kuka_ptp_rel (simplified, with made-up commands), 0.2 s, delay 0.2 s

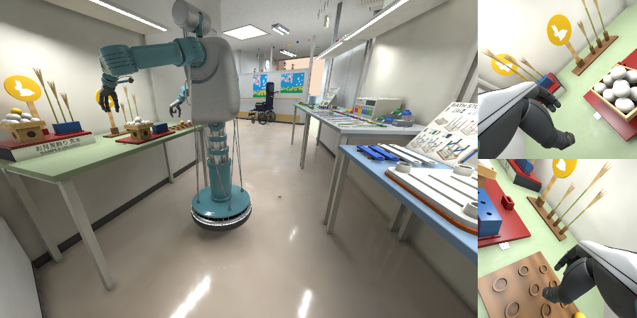R joints -12 63 -3 128 32 -58 42, 396 -358 847, 0 0 -100, 100 -1 0, 25, tips 15 19 125, 15 74 126, 7 44 74. L joints 78 51 -76 109 55 -63 41, 536 187 953, 0 -1 -100, -94 35 0, 56, tips 15 -11 124, 21 -82 125, 4 -82 125. Torso joints 307. Base. Camera -155 1148 1036, 1 -93 -37, -100 -1 -1

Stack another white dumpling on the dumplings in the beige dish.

R: PTP_REL {A1 -9.50, A2 -2.68, A3 9.97, A4 -3.67, A5 1.82, A6 4.17, A7 -2.39}
L: GRIP(56.5)
